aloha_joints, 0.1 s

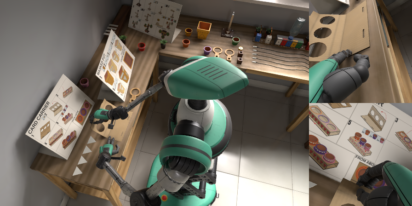R joints 35 26 -64 84 -15 -48 86, 566 -60 837, 37 16 -92, 93 -11 35, 0, tips 17 59 118, 23 71 125, 5 69 125, -10 43 56, -22 42 51. L joints 28 30 -52 76 72 -45 -56, 437 77 743, 3 -3 -100, -30 95 -4, 47, tips 52 -87 76, 28 -142 99, 6 -155 100, -10 -38 59, -21 -38 55. Torso joints 353. Base. Camera 45 567 2153, 13 -54 -83, -97 -23 0
[0.481, 0.523, -0.912, 1.327, 1.264, -0.793, -0.973, 0.49, 0.052, -0.087, 0.076, 0.028, -0.142, 0.099, 0.006, -0.155, 0.100, -0.010, -0.038, 0.059, -0.021, -0.038, 0.055, 0.611, 0.460, -1.122, 1.467, -0.255, -0.832, 1.510, 0.00, 0.017, 0.059, 0.118, 0.023, 0.071, 0.125, 0.005, 0.069, 0.125, -0.010, 0.043, 0.056, -0.022, 0.042, 0.051, 0.353, 0.000, 0.000, 0.000]

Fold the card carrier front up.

[0.510, 0.498, -0.952, 1.286, 1.181, -0.828, -0.895, 0.33, 0.052, -0.087, 0.076, 0.027, -0.130, 0.110, 0.003, -0.141, 0.114, -0.010, -0.038, 0.059, -0.020, -0.037, 0.054, 0.531, 0.383, -1.093, 1.332, -0.631, -0.754, 1.753, 0.00, 0.019, 0.078, 0.105, 0.022, 0.052, 0.119, 0.005, 0.051, 0.117, -0.010, 0.043, 0.055, -0.022, 0.042, 0.051, 0.352, 0.000, 0.000, 0.000]
